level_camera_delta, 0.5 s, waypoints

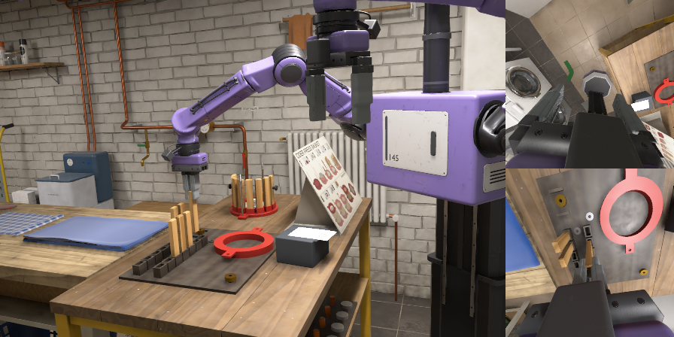R -197 317 1307, 0 100 -1, 93 0 -38, 11. L 131 59 720, 0 100 0, -49 0 87, 94. Base. Camera 494, -1 19 98, 100 6 0

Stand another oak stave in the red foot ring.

R546391673500520500489 L500500500500500500500 B500500500
